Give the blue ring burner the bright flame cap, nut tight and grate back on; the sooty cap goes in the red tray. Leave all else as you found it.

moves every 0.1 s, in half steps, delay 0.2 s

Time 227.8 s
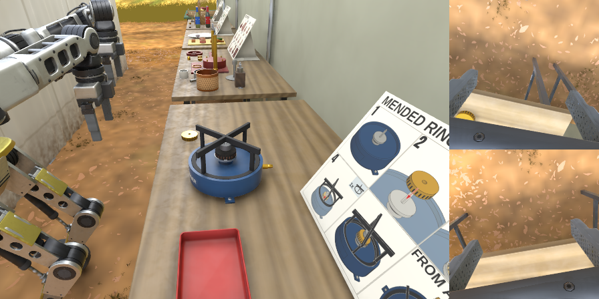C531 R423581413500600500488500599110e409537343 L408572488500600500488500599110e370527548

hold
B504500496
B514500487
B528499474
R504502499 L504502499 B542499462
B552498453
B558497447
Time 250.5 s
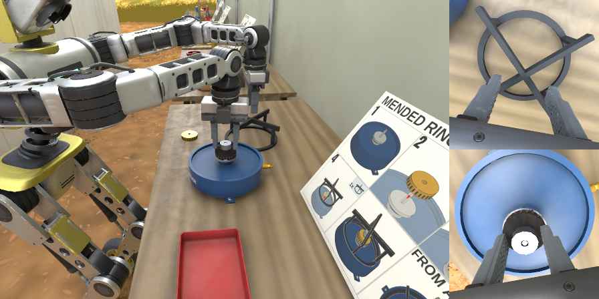C531 R503592407500600499595500468041e450540358 L525587461500600500491500600056e470535508

R500500500500612500500
R500500500500612500500
R500500500500612500500
R500500500499612499500
R500500500499612499500e499490499
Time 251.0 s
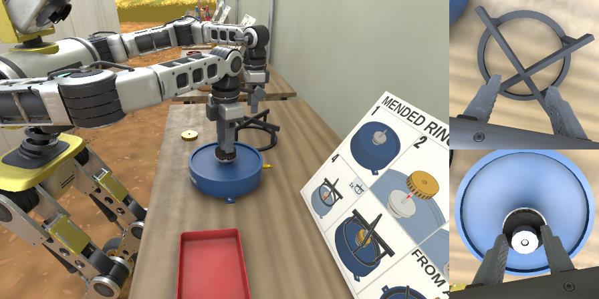C531 R503592407500600500520500402041e450540358 L525587461500600500491500600056e470535508

R500500500500612500500
R500500500500614500500
R500500500500614500500
R500498500500612500500
R500500500500612500500
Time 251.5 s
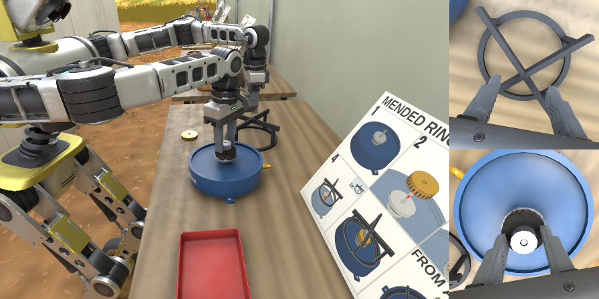C531 R503592407500600500425500434041e450538358 L525587461500600500491500600056e470535508

R500500500500612500500
R500500500500612500500
R500500500500604500500
R500500500500566500500
R500500500500526500500
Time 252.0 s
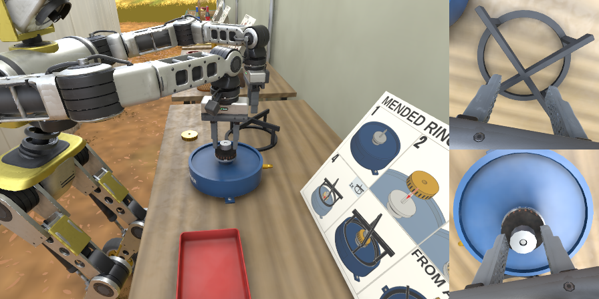C531 R503592407500600500404500529041e450537358 L525587461500600500491500600056e470535508

hold
hold
R500500500500482500460
R500500500500462500500
R499500501499432501500
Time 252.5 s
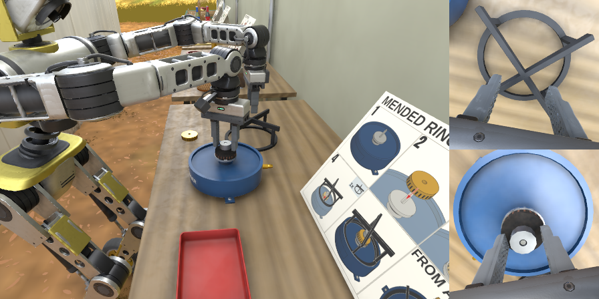C531 R503592407500600500406500535027e450537358 L525587461500600500491500600056e470535508

R497500500499404501500
R499500501501390501500
R499500501501388501500
R499500501500388500500
R499500501499386501500
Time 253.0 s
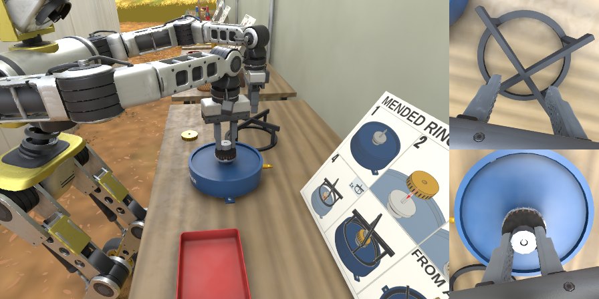C531 R503592407500600500412500453027e450538358 L525587461500600500491500600056e470535508

R499500501499386501500
R499500501501388501500
R499500501499388501500
R499500501499388501500
R499500501499388501500
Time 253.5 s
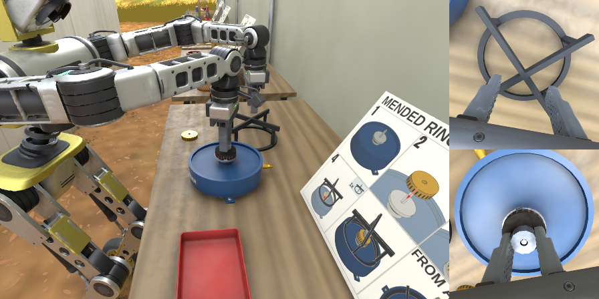C531 R503592407500600500496500400027e450539358 L525587461500600500491500600056e470535508

R499500501499386501500
R499500501499386501500
R500500503499388501500
R500500503499388501500
R500500503500386500500
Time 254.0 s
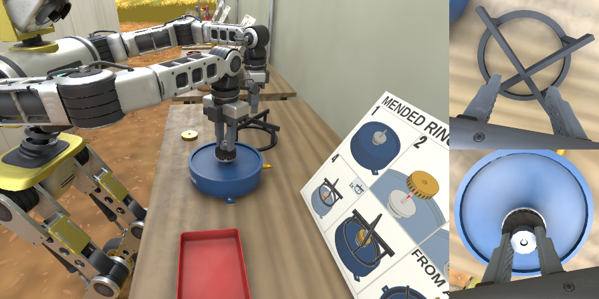C531 R503592407500600500584500446027e450540357 L525587461500600500491500600056e470535508

R499500501500386500500
R497498503500388500500
R497496503500388500500
R497496503500386500500
R497494503500386500500
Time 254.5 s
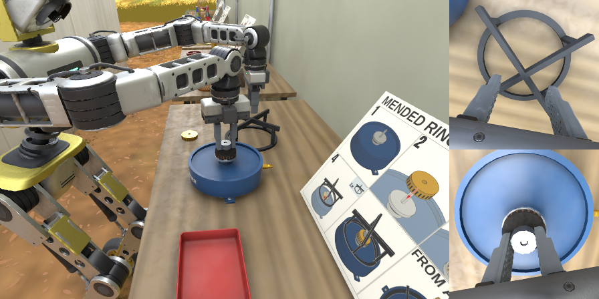C531 R503592407501600500589499546027e450540357 L525587461500600500491500600056e470535508

R497494503500388500500
R497494503500388500500
R497494503500386500500
R497494503500386500500
R497494503500394500500
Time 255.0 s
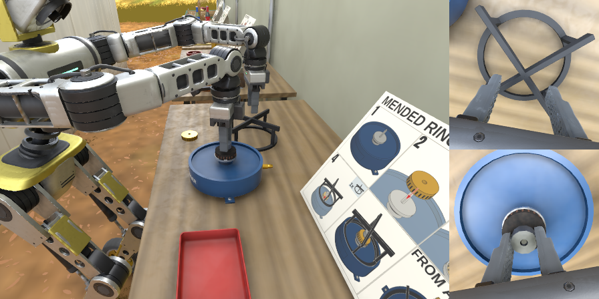C531 R503591407500600500505500600027e450541357 L525587461500600500491500600056e470535508

R497494503500434500500
R497494503500476500500
hold
hold
R499496501500516500514
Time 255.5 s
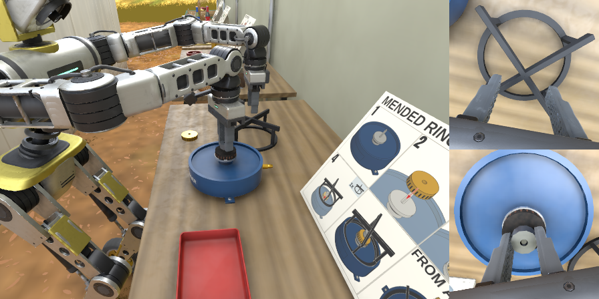C531 R503591407500600500455500590027e450541358 L525587461500600500491500600056e470535508

R499496501500536500500
R497498500500570500500
R499502499500598500500
R501504499500610500500
R501502499500612500500
